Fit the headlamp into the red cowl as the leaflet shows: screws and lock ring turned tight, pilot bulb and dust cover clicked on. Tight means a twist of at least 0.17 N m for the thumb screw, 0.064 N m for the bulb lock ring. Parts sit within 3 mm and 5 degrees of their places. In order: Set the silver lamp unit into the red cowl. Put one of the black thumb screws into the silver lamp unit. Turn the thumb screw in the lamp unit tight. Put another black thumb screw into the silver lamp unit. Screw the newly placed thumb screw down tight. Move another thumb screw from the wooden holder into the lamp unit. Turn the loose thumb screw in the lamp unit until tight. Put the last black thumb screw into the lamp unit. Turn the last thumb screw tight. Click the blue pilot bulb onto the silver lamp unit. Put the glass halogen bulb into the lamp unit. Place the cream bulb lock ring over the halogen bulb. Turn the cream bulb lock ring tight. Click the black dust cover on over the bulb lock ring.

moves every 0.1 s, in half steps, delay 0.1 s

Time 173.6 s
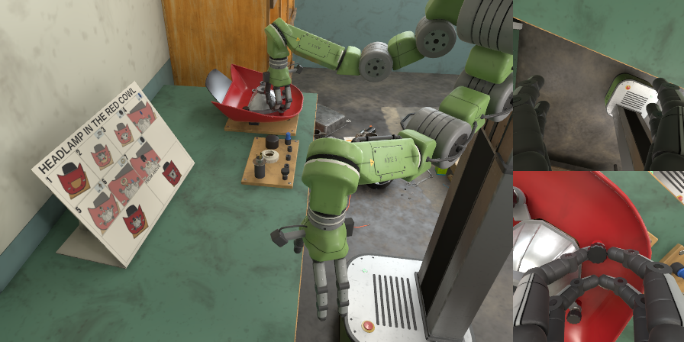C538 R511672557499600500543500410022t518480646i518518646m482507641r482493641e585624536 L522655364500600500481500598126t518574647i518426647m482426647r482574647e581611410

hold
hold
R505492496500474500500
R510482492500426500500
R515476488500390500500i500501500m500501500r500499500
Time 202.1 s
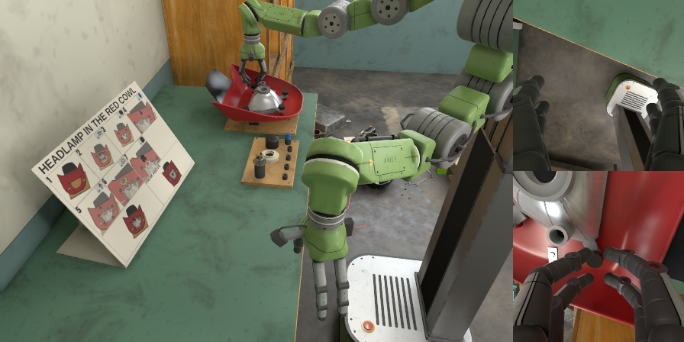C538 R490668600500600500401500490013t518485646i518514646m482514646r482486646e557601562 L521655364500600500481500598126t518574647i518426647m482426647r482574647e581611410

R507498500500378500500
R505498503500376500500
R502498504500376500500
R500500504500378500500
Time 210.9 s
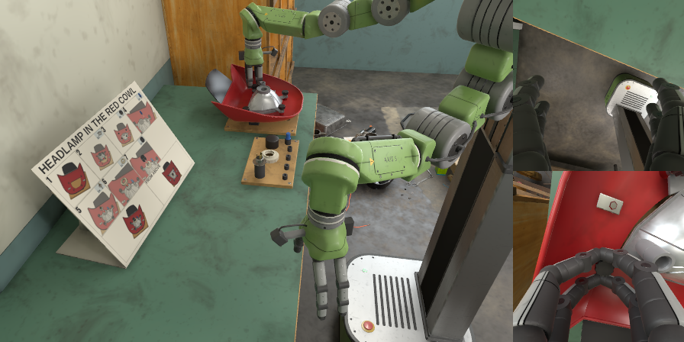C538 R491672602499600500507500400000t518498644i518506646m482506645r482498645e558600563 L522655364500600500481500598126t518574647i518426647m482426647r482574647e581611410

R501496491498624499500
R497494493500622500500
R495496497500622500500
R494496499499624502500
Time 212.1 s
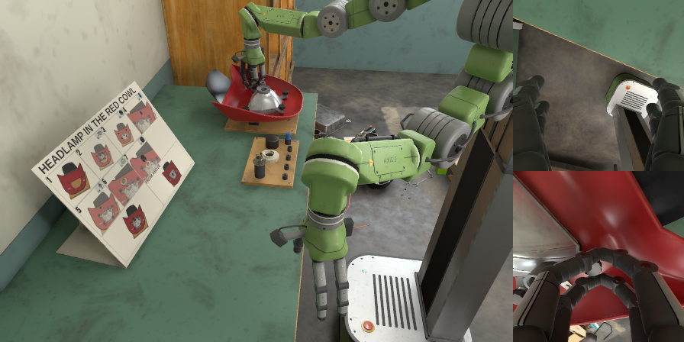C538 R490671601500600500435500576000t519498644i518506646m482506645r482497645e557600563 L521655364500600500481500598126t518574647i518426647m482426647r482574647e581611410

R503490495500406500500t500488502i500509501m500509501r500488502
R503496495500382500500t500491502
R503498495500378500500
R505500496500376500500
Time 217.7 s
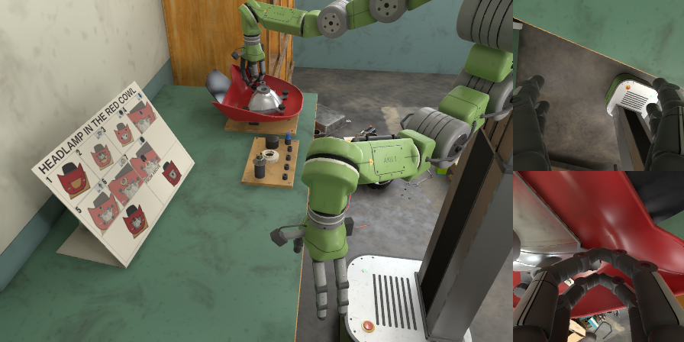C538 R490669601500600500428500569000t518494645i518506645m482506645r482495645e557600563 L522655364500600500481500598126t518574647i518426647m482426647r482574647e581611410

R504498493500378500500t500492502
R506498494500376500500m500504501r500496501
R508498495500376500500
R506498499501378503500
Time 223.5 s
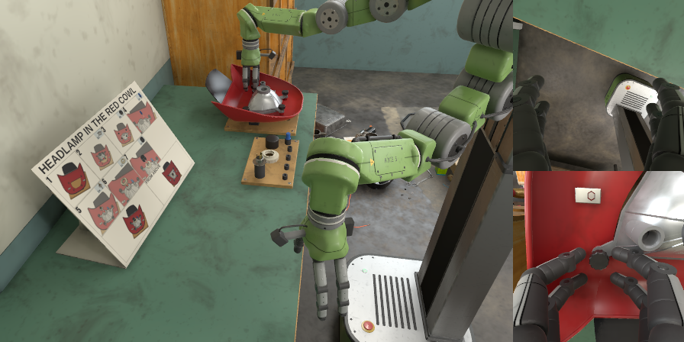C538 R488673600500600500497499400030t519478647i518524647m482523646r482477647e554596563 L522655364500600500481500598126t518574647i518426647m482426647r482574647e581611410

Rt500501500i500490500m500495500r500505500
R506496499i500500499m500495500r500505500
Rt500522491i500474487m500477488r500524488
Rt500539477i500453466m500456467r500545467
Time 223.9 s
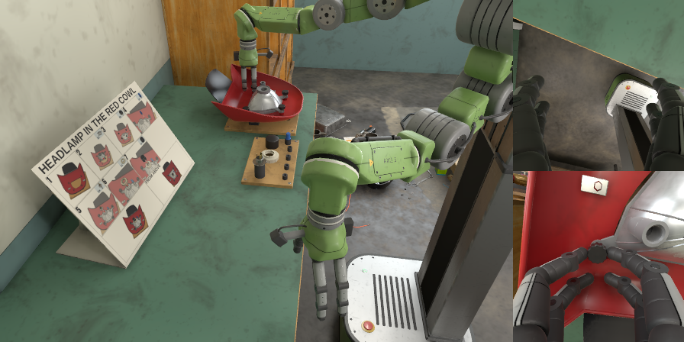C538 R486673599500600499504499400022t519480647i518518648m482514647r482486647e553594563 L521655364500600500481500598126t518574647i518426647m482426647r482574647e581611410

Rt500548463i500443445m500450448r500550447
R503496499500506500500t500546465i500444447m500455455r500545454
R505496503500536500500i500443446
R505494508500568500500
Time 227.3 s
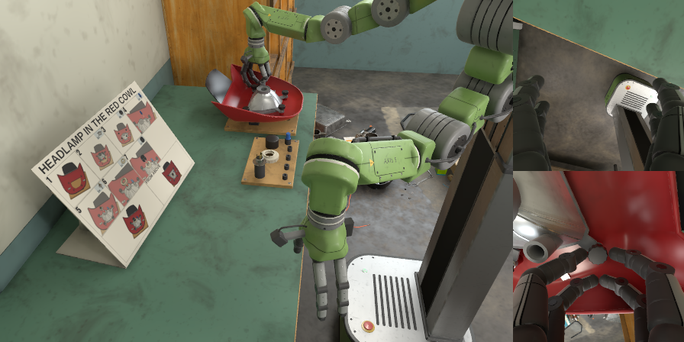C538 R493672604499600500415499552026t518479645i518521646m482508641r482492642e560605563 L521655364500600500481500598126t518574647i518426647m482426647r482574647e581611410

R491478504500408500500t500499501i500501501m500511504r500488504
R485476502500384500500i500502501m500511504r500488504
R485482498500380500500m500508502r500492502
R485490493502378501500t500499500m500505501r500495501
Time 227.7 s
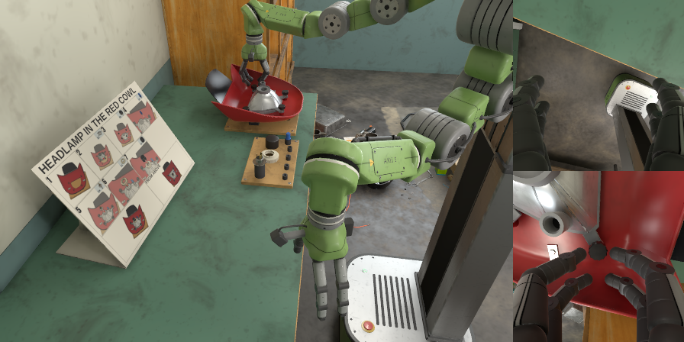C538 R491669604499600499400499501028t518478646i518522647m482517645r482482646e557601564 L521655364500600500481500598126t518574647i518426647m482426647r482574647e581611410

R487494490502378501500m500503501
R490498486502378501500
R492498486500380500500
R496498483500380500500
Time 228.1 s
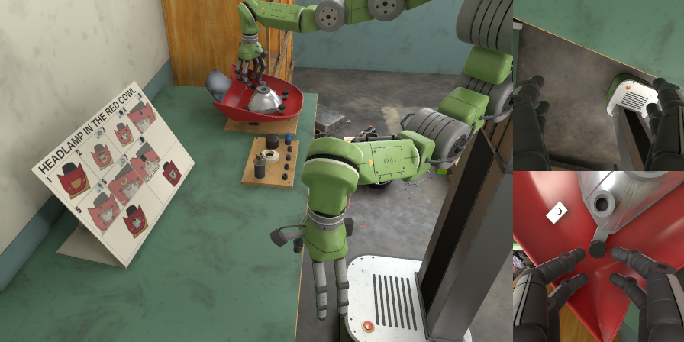C538 R488668603499600500435499424029t518477646i518523647m482522646r482478646e555596564 L521655364500600500481500598126t518574647i518426647m482426647r482574647e581611410

R497498482502388501500
R502510485502426501500
R504518493500470500500
R506518499
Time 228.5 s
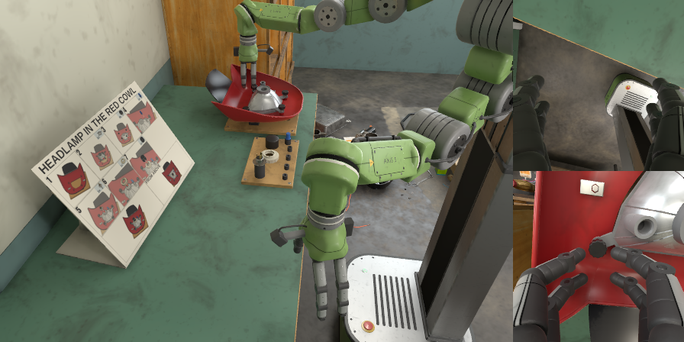C538 R486669600499600500502500400030t518477646i518523647m482523647r482478646e554596563 L521655364500600500481500598126t518574647i518426647m482426647r482574647e581611410

R504512500t500502500i500497500m500497500r500502500
R503506499t500508500i500491500m500492500r500508500
Rt500505499i500493498m500494498r500506498
Rt500520492i500471487m500472487r500529487
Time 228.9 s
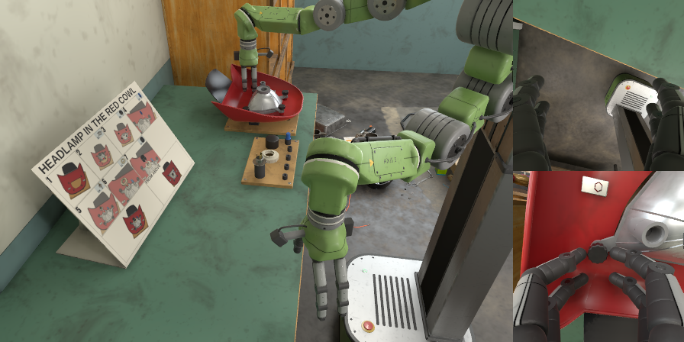C538 R486672599500600499504499400025t518480646i518520647m482520647r482479646e553594563 L521655364500600500481500598126t518574647i518426647m482426647r482574647e581611410

Rt500535479i500453466m500454467r500546467
Rt500544467i500445448m500450453r500550453
R504496500500506500500m500458460r500542461
R504496505500534500500t500544467i500444448m500457460r500543460
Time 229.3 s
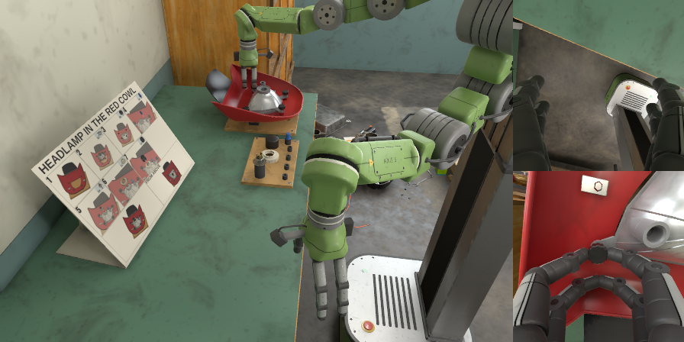C538 R486673600500600500504500400017t518483645i518516645m482505640r482496640e553594563 L521655364500600500481500598126t518574647i518426647m482426647r482574647e581611410

R505494508500564500500t500543468r500542461
R508494510500580500500
R508494510500584500500
R511494509500584500500
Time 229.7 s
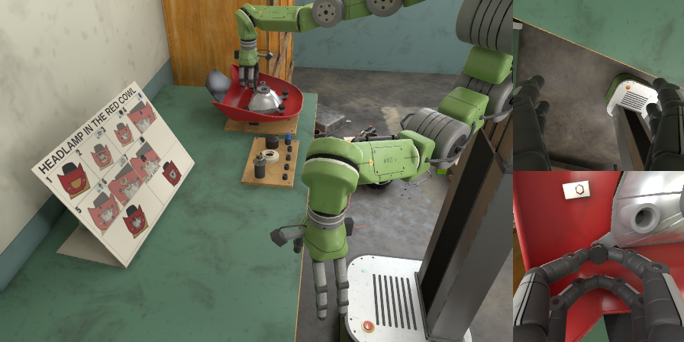C538 R487673601500600499467499405017t518484645i518516645m482504640r482496640e553593564 L521655364500600500481500598126t518574647i518426647m482426647r482574647e581611410

R512494507500584500500
R513494506500584500500
R514494504500580500500
R511494502500552500500
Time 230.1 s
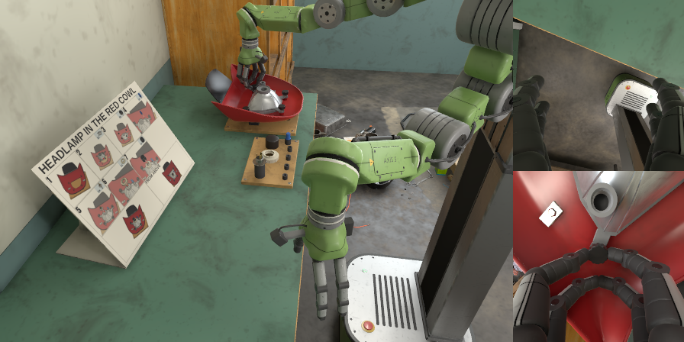C538 R488673604499600499420499440017t518484645i518516645m482504640r482496640e554595565 L522655364500600500481500598126t518574647i518426647m482426647r482574647e581611410

hold
hold
R502494497500500500500
hold
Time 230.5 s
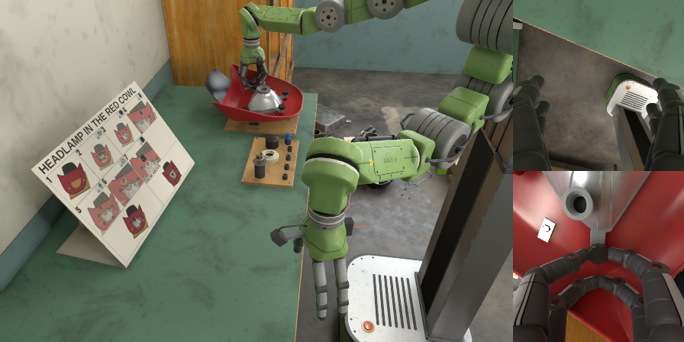C538 R489673604499600500408499460017t518484645i518516645m482504640r482496640e555597565 L521655364500600500481500598126t518574647i518426647m482426647r482574647e581611410

R504494498500506500500
R508494498500538500500
R514494500500572500500
R517494499500590500500
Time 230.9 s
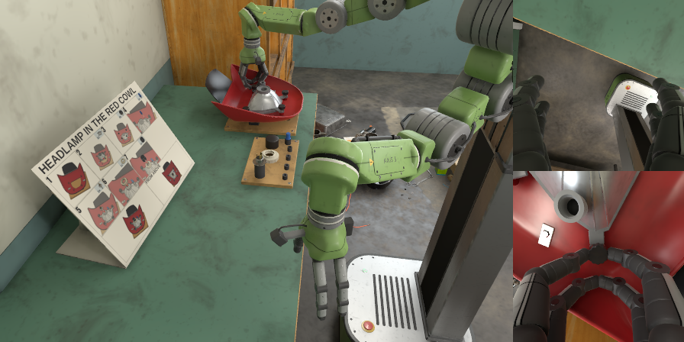C538 R490673604499600500403499477017t518484645i518516645m482504640r482496640e556598565 L521655364500600500481500598126t518574647i518426647m482426647r482574647e581611410

R517494496498588499500
R512494496498558499500
R507494497500524500500
hold
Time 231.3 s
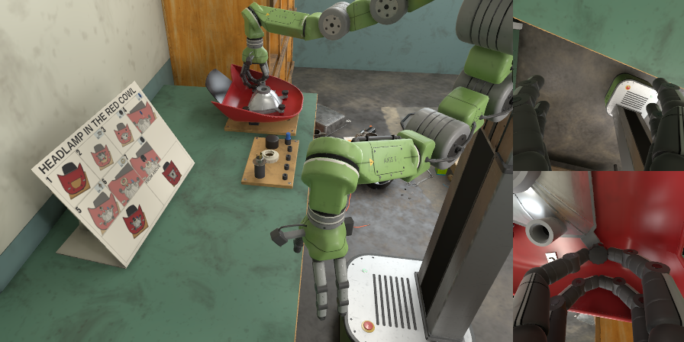C538 R492673604500600500403500526017t518484645i518516645m482504640r482496640e558602564 L521655364500600500481500598126t518574647i518426647m482426647r482574647e581611410

hold
hold
R508494495498532499500
R510494495498558499500
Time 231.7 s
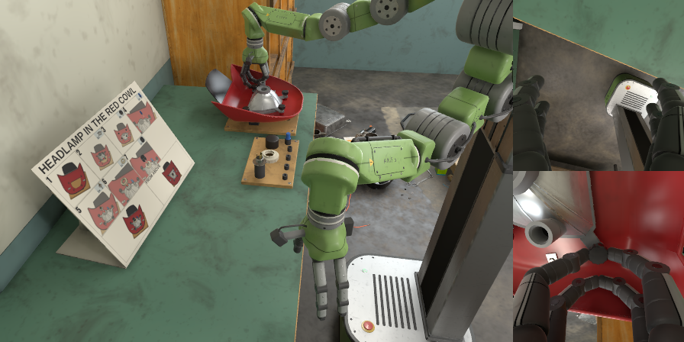C538 R492673604500600500404500528017t518484645i518516645m482504640r482496640e559603564 L521655364500600500481500598126t518574647i518426647m482426647r482574647e581611410

R509494494500546500500
R505494496
R502494497499504502500
hold
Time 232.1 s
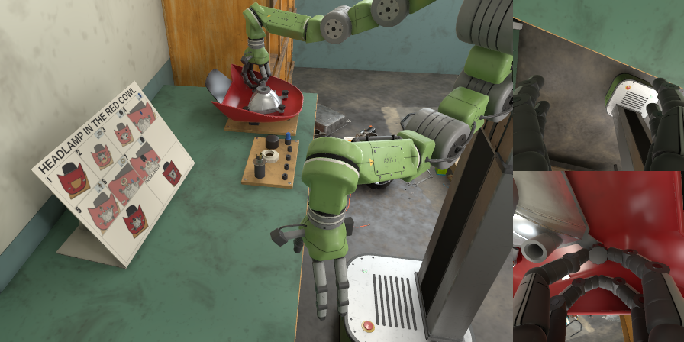C538 R494673604500600500414500552017t518484645i518516645m482504640r482496640e560605563 L522655364500600500481500598126t518574647i518426647m482426647r482574647e581611410

hold
hold
hold
R501494498500500500500t500527486i500461477m500472481r500528481
Rt500503499i500495499m500496499r500504499
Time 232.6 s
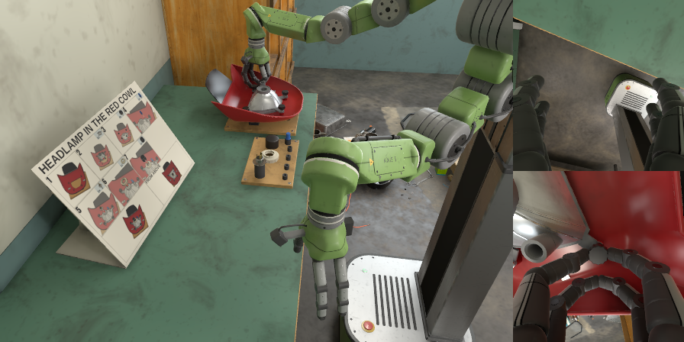C538 R494673604499600500415500552017t518484645i518516645m482504640r482496640e560605563 L521655364500600500481500598126t518574647i518426647m482426647r482574647e581611410

Rt500499500i500501500m500500501r500500501
R504496498t500499500i500501500m500501500r500499500
Rt500499499i500501499m500501499r500499499
Ri500501500
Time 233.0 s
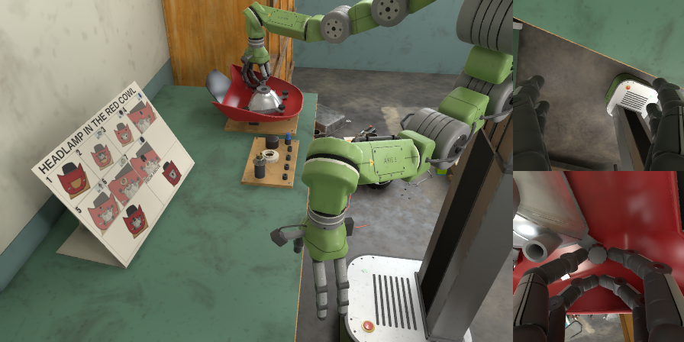C538 R493672604499600500415499552022t518481646i518519646m482507642r482493642e560605563 L522655364500600500481500598126t518574647i518426647m482426647r482574647e581611410

hold
hold
R500494500500478500500
R493482503500434500500
R486476503500396500500i500501499m500501500r500499500
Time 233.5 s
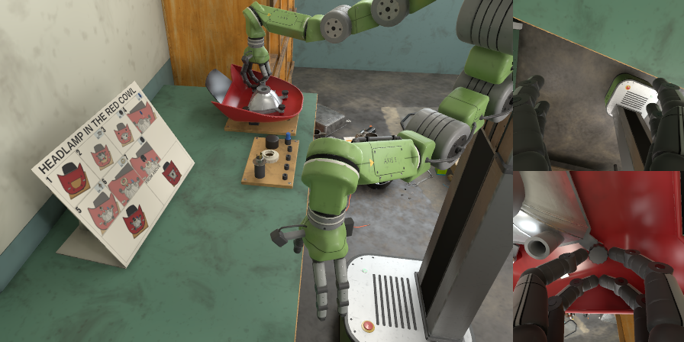C538 R493672604499600500409500542024t518480645i518520646m482507641r482493641e560604563 L522655364500600500481500598126t518574647i518426647m482426647r482574647e581611410

R484478499500382500500t500501500
R486486496500378500500t500499501i500502500m500509503r500491503
R485492493502378501500t500498501i500502501m500511504r500489504
R487496490502378501500t500497501i500502501m500512504r500488504
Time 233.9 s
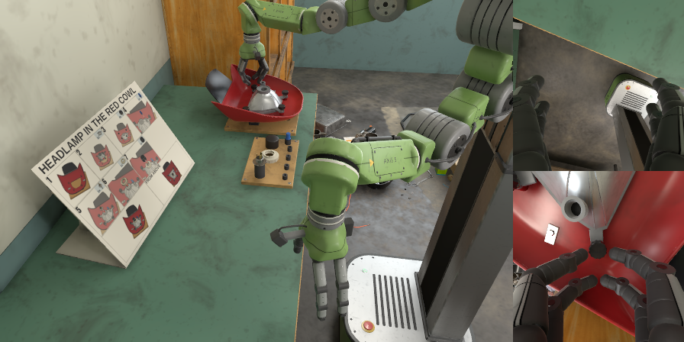C538 R489668604500600499408499461025t518480645i518521646m482511643r482489642e556598565 L521655364500600500481500598126t518574647i518426647m482426647r482574647e581611410

R491498485502380501500t500498501m500508503r500492503
R494496482500380500500m500505502r500495502
R498498480500378500500m500503501r500497501
R498502485500400500500
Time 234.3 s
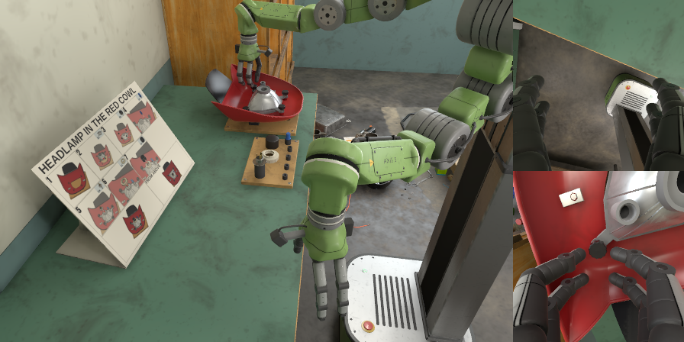C538 R487668601500600500470500405029t518478646i518522646m482521646r482479646e554595564 L521655364500600500481500598126t518574647i518426647m482426647r482574647e581611410

R504514490500446500500
R505518496
R504518500
R503510499t500504500i500496500m500495500r500505500
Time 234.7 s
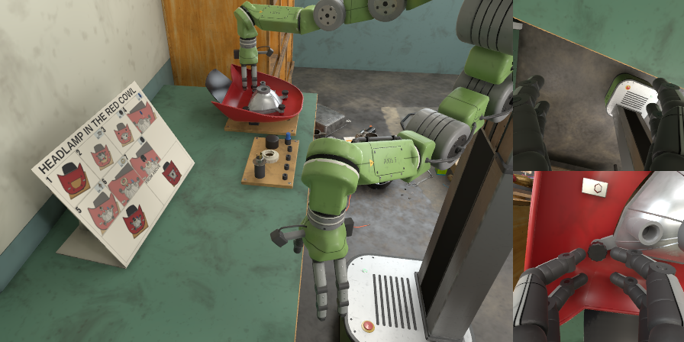C538 R486671599500600500504500400029t518478646i518522646m482523647r482477646e553595563 L521655364500600500481500598126t518574647i518426647m482426647r482574647e581611410

Rt500510500i500490500m500489500r500510500
Rt500510497i500486495m500485495r500514495
Rt500525487i500465480m500465480r500535480
Rt500539473i500449458m500453459r500547460
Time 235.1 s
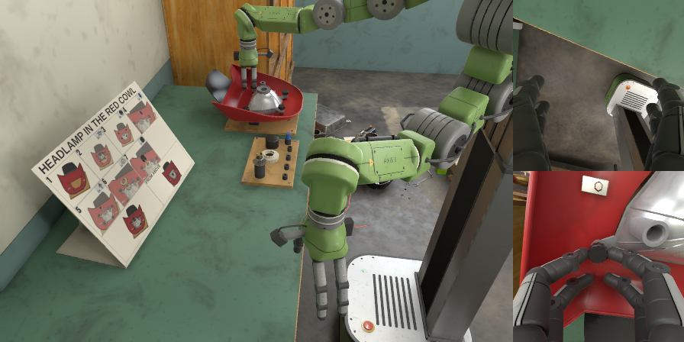C538 R486672600500600500504500400020t518482647i518518646m482511644r482488644e553594563 L521655364500600500481500598126t518574647i518426647m482426647r482574647e581611410

Rt501543467i500446449m500457458r500543458
R504496500500514500500t501544467i500445449m500457460r500543461
R506496506500546500500m500458461
R506494509500574500500t499542469r500542462
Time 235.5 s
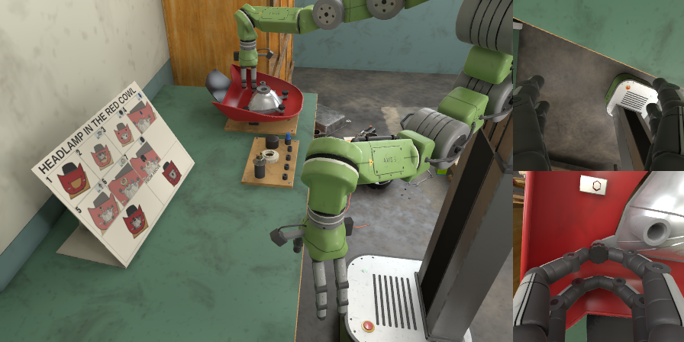C538 R486673600500600500497500400017t519484645i518517645m482504640r482496639e553594563 L521655364500600500481500598126t518574647i518426647m482426647r482574647e581611410

R508494510500584500500i500444449
R511494509500584500500
R511494509500584500500
R510494506500570500500
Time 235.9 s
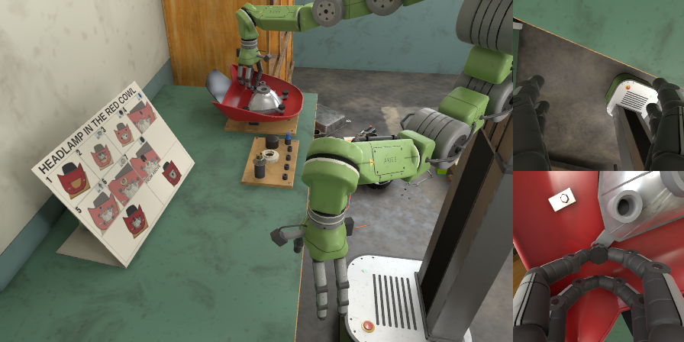C538 R487673603500600500442499419017t517484645i518517645m482504640r482496640e553592565 L522655364500600500481500598126t518574647i518426647m482426647r482574647e581611410

R508494503500538500500
hold
hold
R507494500500538500500
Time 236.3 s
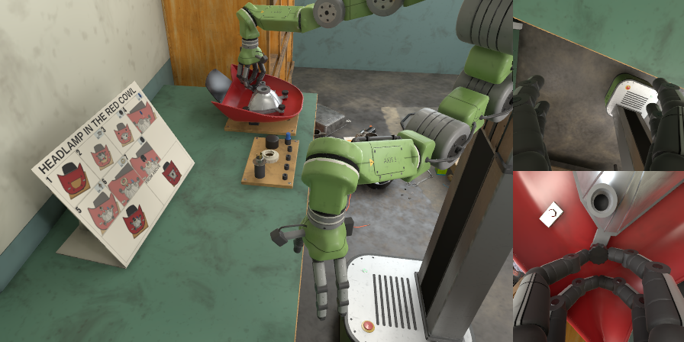C538 R488673603500600499424499435017t517484645i518517645m482504640r482496640e554593565 L521655364500600500481500598126t518574647i518426647m482426647r482574647e581611410

R512494503500576500500
R517494503500594500500
R516494501500588500500
R512494500500558500500
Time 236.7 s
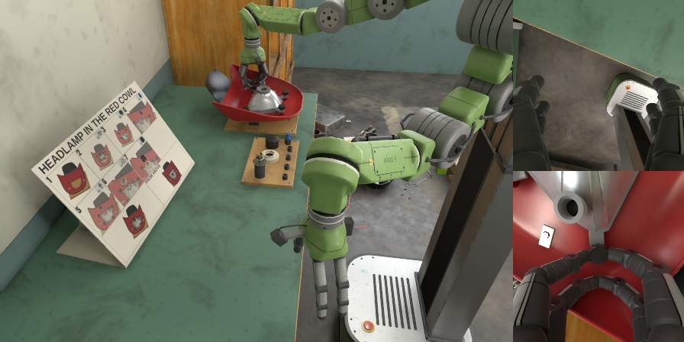C538 R490673604500600500402499479016t516484645i518517645m482504640r482496640e556597565 L522655364500600500481500598126t518574647i518426647m482426647r482574647e581611410

hold
R503494499500506500500
hold
hold
R506494499500526500500
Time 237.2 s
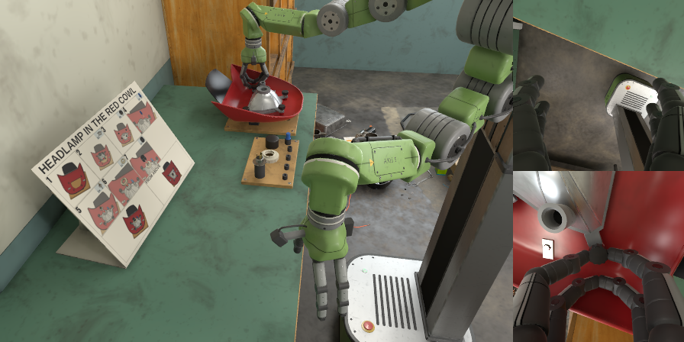C538 R491673604500600500400500496016t516484645i518517645m482504640r482496640e557600565 L521655364500600500481500598126t518574647i518426647m482426647r482574647e581611410

R508494498500544500500
R508494498500536500500t503542469i499444449r500542461
hold
R503496499500506500500
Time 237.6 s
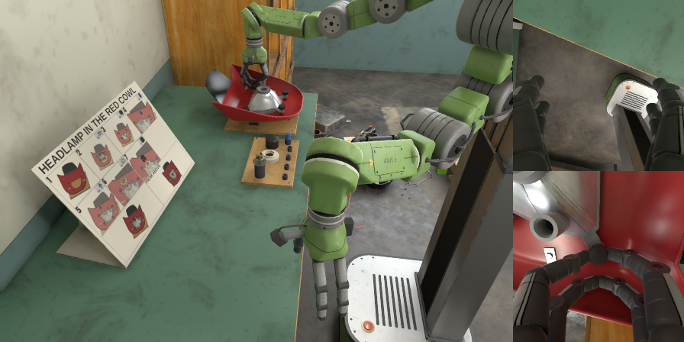C538 R492673604500600500401500515016t516484645i518517645m482504640r482496640e558601564 L521655364500600500481500598126t518574647i518426647m482426647r482574647e581611410

Ri499444449
Ri499444449
Rt501534479i499452465m500465472r500535473
Rt500513495i499480492m500486493r500514493
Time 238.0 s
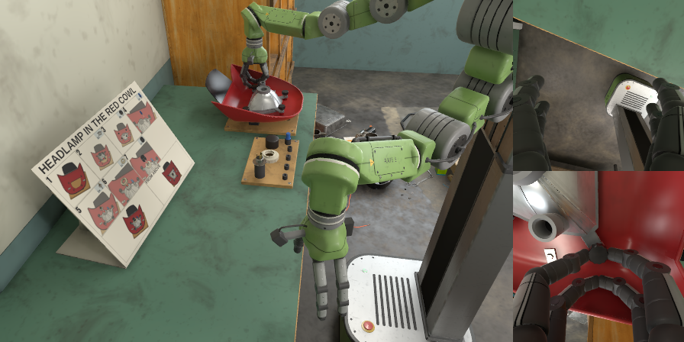C538 R492673605500600500401500517017t517484645i518517645m482505640r482496640e558601564 L522655364500600500481500598126t518574647i518426647m482426647r482574647e581611410

Rt500499500i500500501m500500501r500501500
R504496498t500499500i500501500m500501500r500499500
Rt501499499i500502499m500501499r500499499
Rt501499499i500502499m500501499r500499499
hold
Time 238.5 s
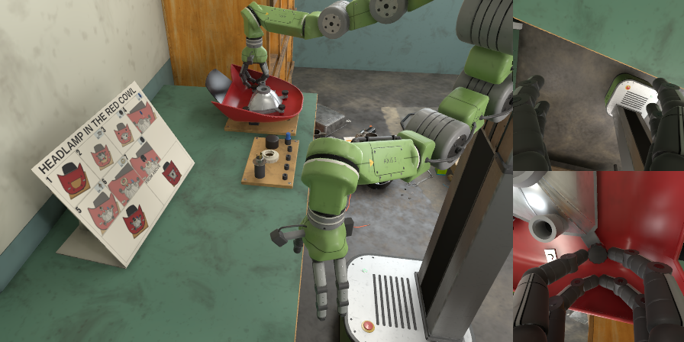C538 R492673604500600500402500517022t517481645i518519646m482507642r482493641e558601564 L521655364500600500481500598126t518574647i518426647m482426647r482574647e581611410

hold
R504494498t501499502i500501502m500513506r500486506
R503468499t501498501i500500501m500511505r500489505
R504438498499496502500t501504499i500491498m500501501r500499502
R507408488501478506500t500500501i500501500m500505501r500495501
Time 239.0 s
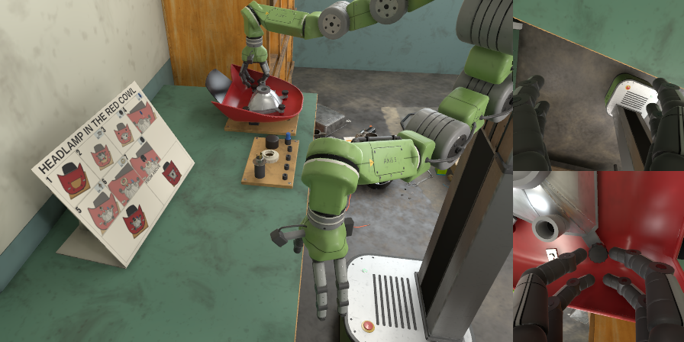C538 R492671604500600500402500518026t518479646i518521646m482516645r482484645e558602564 L521655364500600500481500598126t518574647i518426647m482426647r482574647e581611410

R516400467501460510500t500500501r500496501
R526424429503448514500i500505502m500506502
R535462395506442513500i500502501
R541488374506440513500
